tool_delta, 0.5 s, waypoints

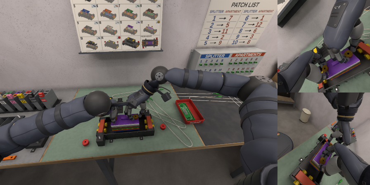R -12 421 347, 0 100 0, -96 0 -28, 21, tips 15 30 124, 24 66 125, 7 66 126, -10 40 66, -21 39 59. L -115 421 337, 0 100 -1, 12 -1 -99, 19, tips 16 -30 124, 24 -64 126, 6 -63 125, -10 -40 66, -21 -39 59. Base. Head -20 39. Camera 518, 0 62 78, 100 0 0

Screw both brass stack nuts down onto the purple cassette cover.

R501501501500500594481t501512496i499491498m500491497r500500495l501501496 L500500499500500595482t500483495i498512497m500510497r500500494l501499496 B500500500
